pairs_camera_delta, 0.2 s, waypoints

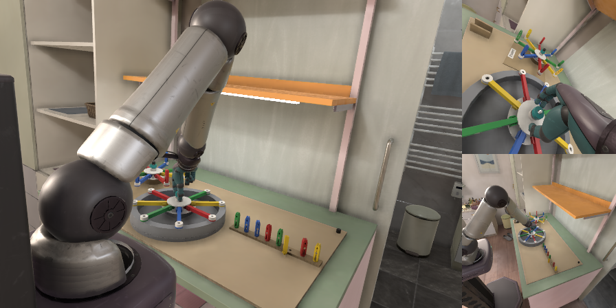R -171 129 971, -9 94 33, -27 -34 90, 41, tips 14 18 124, 23 74 125, 6 74 125, -10 40 66, -21 39 60. Base. Camera 483, 8 -96 -26

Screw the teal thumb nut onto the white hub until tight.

position x=+0 y=+0 z=+0 rotation rx=+0.1 ry=-0.2 rz=+0.3 grip=-1 thumb thumb_x=+0 thumb_y=+0 thumb_z=+0 index index_x=+0 index_y=+0 index_z=+0 middle middle_x=+0 middle_y=+0 middle_z=+0 ring ring_x=+0 ring_y=+1 ring_z=-1 little little_x=-1 little_y=+0 little_z=-1 | base forward=+0 left=+0 turn_left=+0.0
